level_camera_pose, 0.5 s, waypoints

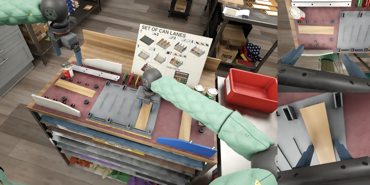R 93 722 537, 0 100 1, 96 0 -27, 60. L -271 485 608, 0 100 0, 88 0 -48, 110. Camera 756, 5 75 66, 100 -7 0
R523680384500600501596500473060 L432621402500600500588500452110

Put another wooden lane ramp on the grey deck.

R525671383500600501596500473060 L430628404500600500596500473070
